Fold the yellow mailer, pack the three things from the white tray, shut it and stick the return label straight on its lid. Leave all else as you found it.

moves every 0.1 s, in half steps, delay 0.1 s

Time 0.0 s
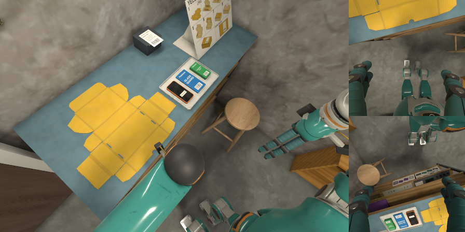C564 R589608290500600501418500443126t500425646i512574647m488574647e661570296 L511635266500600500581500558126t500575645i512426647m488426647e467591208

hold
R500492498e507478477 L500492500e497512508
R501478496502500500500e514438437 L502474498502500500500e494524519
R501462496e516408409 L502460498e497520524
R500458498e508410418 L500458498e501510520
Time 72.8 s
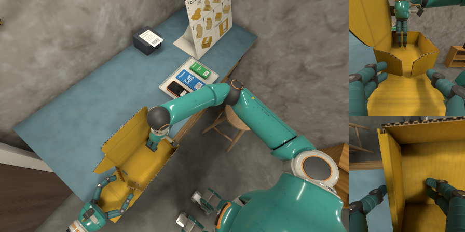C564 R502674306505600504437506422073t500454645i512545646m488545647e566624337 L468670258562527574577501436075t500546646i512455647m488455647e468652149

R500516500 L526498534
R500520500 L528500536
R502522502 L528500536
R502520502m500503501 L528500536e495502520
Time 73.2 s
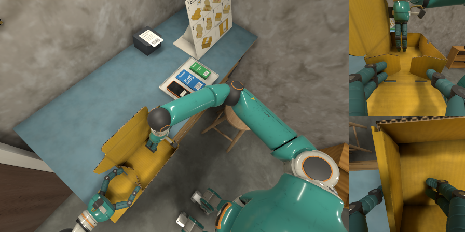C564 R502675305503600503437504422072t500454645i512544646m488543646e567625337 L474670265562527574577501436074t500546646i512455646m488455647e467654153

Ri500502501m500504501 L527500538e493500521
Ri500503501m500505501 L522498531t500505500i500495500m500496500
L495496495t500507500i500493500m500495500
L463492457t500508500i500493500m500494500
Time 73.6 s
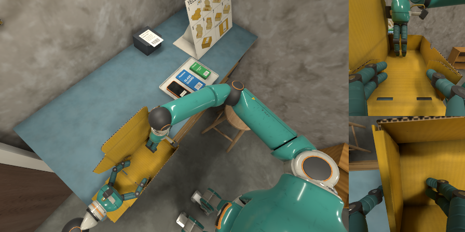C564 R502675305502600502437503422073t500454645i512544646m488543646e567625338 L477669269562527574577501436078t500548646i512453647m488453647e467654156

Ri500503501m500506501 L447492439i500494499m500496499
Ri500503502m500506502 L450492437t500505499m500499499
L467490439507502509500t500500499i500499500
Ri500504502m500507502 L486490440514504520500t500492500i500505500m500504500
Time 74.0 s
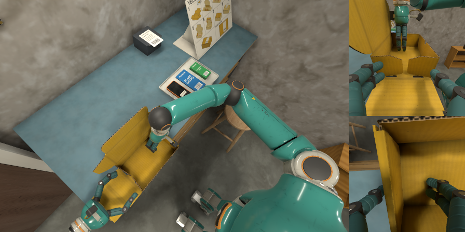C564 R502675305502600502437503422073t500454645i512544647m488544646e567625338 L468667255561527574577504436089t500554645i512447646m488450646e468651147

L503490448517506524500t500485500i500513500m500512500e515482447
Ri500504501m500507501 L513488457517506526500i500513500m500513500e516484452
Rm500508501 L517488462519506529500i500513500m500513500e520488454
L519490462519506527500t500497500i500512500m500512500
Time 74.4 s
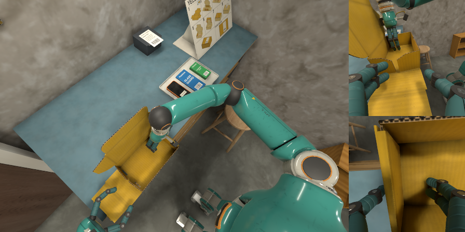C564 R502674305502600502437503422073t500454645i512545647m488544647e567625338 L470664245558530576571528435062t500540645i512460646m488462646e472648135

Ri500505500 L519492462519506527500t500497500i500512500m500510500
Rm500509500 L517492462519506527500t500489500i500505500m500505500
L517490462519508527500i500504500m500504500
L517492464517506526500t500497500i500502500m500503500
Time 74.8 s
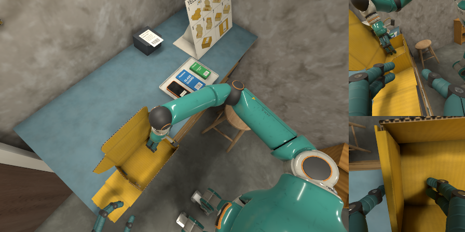C564 R502675306502600502437503422074t500454645i512545647m488544646e567625338 L474662236555531577559551438045t500532645i512469646m488470646e478646126

Rm500509500 L509496479510504515500t500492498i500510498m500510498
Rm500509501 Lt500497500i500501500m500501500
Lt500491498i500505499m500504499
Rm500510501 Lt500501501i500497501m500496501
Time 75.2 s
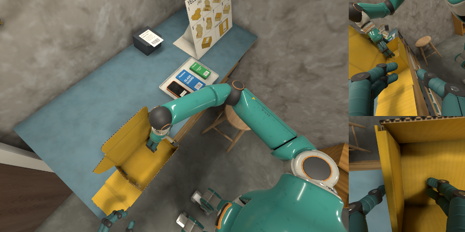C564 R502675306502600502437503422074t500454645i512546646m488545646e567625338 L476661233554531578554558439035t500527645i512474646m488475646e480646123

hold
hold
L496502499
Lt500501500
L496502501
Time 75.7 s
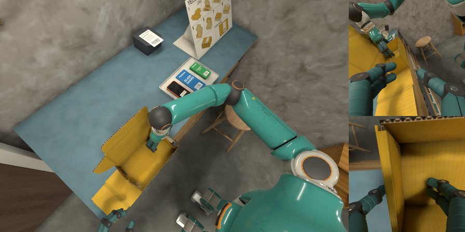C564 R502675306502600503437503422074t500454645i512546646m488545646e567625338 L476661233555531578554558439039t500528645i512472646m488472646e480646123

Rm500511501
hold
hold
L499518494508502513500
L500536488517504524500e524522489
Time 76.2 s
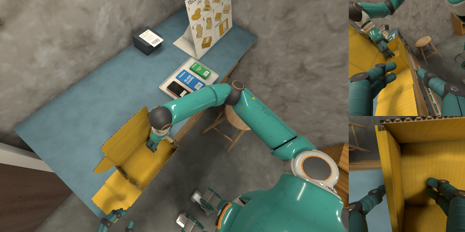C564 R502675306502600503437503422074t500454645i512546647m488545646e567625338 L475662233554531578553559439039t500529645i512472646m488472646e481648123

Rm500511501 L500544486519506529500
L498546488518506531500
L498546488520506531500
L498544486521504529500
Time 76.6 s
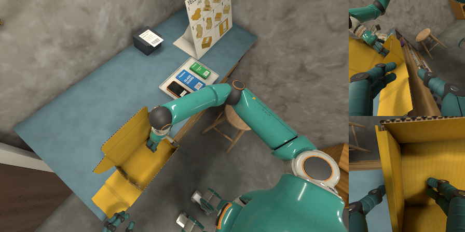C564 R502675306502600503437503422075t500454645i512546647m488545647e567625338 L476671230551531580536577447040t500529645i512472646m488472646e488655121

L500544486519504529500
Rm500512500 L500544486519506529500
L498544488518506531500
L498544488518506531500
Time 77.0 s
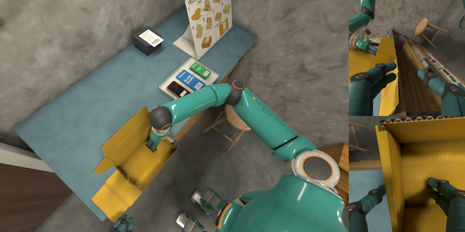C564 R502675306502600503437503422075t500454645i512546647m488545647e567625338 L476681227547530583515590459040t500529645i512472646m488472646e495663120

L500544488521506529500
Ri500503500 L498544488521506529500
L486544498519504529500e516528514
L472540513515504526500
